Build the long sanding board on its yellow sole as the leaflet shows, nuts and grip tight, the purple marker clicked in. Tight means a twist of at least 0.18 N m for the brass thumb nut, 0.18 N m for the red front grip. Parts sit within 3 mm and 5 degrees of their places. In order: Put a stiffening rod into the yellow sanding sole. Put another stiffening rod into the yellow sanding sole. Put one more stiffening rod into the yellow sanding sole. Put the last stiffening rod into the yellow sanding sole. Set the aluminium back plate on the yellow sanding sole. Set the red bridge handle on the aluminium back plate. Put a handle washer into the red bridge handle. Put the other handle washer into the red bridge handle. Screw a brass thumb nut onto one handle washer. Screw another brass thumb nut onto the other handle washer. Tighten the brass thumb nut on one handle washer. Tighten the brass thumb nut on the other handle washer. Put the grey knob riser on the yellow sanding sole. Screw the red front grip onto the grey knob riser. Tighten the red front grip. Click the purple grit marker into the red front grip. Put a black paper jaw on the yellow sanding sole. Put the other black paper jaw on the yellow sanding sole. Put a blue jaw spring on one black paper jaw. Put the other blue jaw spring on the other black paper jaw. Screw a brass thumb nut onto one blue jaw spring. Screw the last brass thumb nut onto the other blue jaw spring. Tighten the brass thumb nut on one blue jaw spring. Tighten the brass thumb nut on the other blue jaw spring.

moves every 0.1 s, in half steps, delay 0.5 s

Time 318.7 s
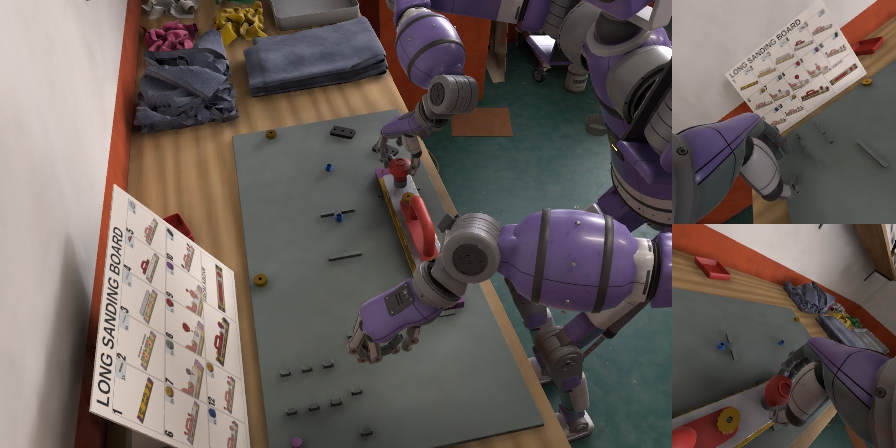C545 R518708501500600499430501571039t514518624i524572625m506572625r490543556e527637554 L505692378500600500598500519038t515480624i524427625m506427625r490460566e602640365

R499502502501498498500t501504500i500498500m500498500
R499502502501492498500t500499500i500501500m500501500
R498502499501480498500t500499500i500502500m500502500
R498502499501444498500t500499500i500502500m500503500e507486523
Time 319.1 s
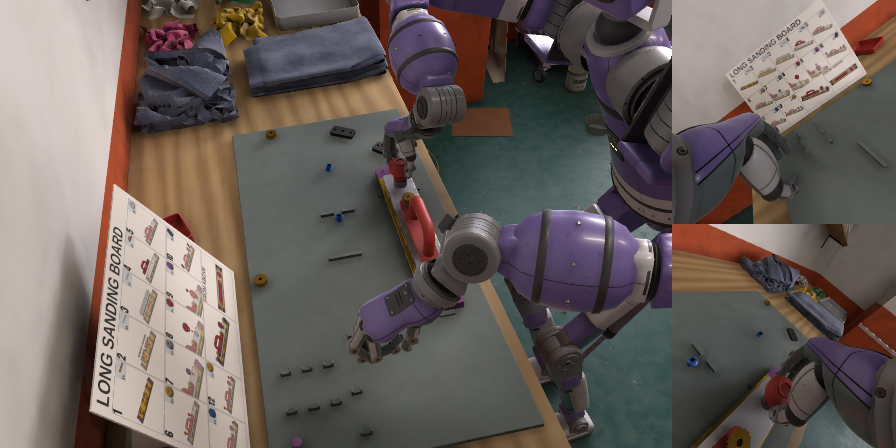C545 R519708501499600499454500589040t514518624i524572625m506572625r490543556e526632546 L505692378500600500598500519038t515480624i524427625m506427625r490460566e602640365

R498502499501408498500t500498500i500503500m500503500
R500500500500390500500t500495500i500507500m500506500r500499502e523476570
R502500501500386500500t500494500i500508500m500507500r500499505
R503498499500386500500t500496500r500497506
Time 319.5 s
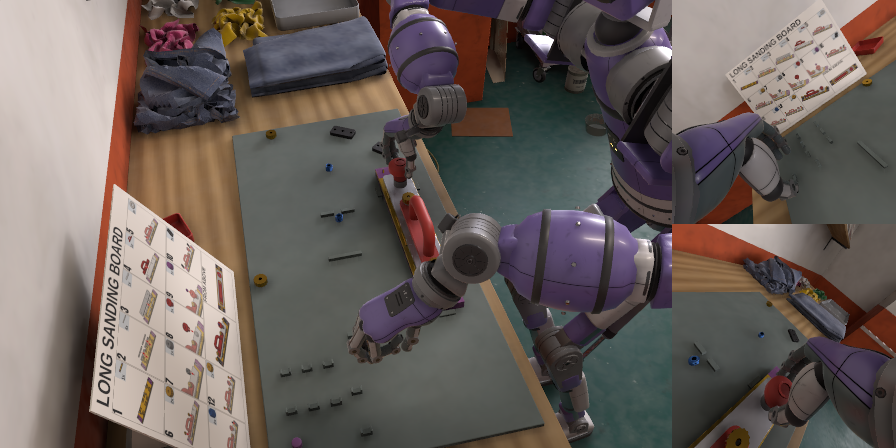C545 R518708501499600500450500587042t514516624i524573626m506573625r490543556e526632547 L505692378500600500598500519038t515480624i524427625m506427625r490460566e602640365

R501500498500384500500t501500500r500498506e553522619
R500498500500382500500r500499505e566538625
R501500503500388500500r500500504
R500498500497398501500t500501500
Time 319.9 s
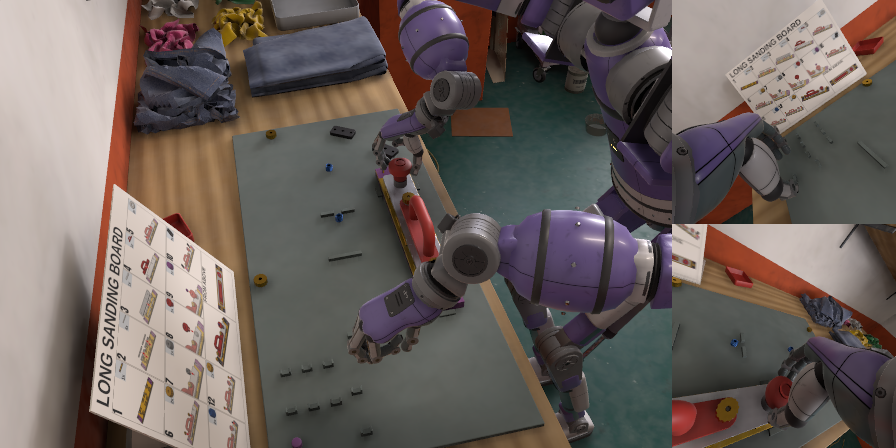C545 R518709501500600499408500539051t514512624i524578626m506578625r490542557e529628556 L505692378500600500598500519038t515480624i524427625m506427625r490460566e602640365

R501498498498410499500e534478535
R498498499498418499500
R496498498498432499500
R496498500497442501500e501486494
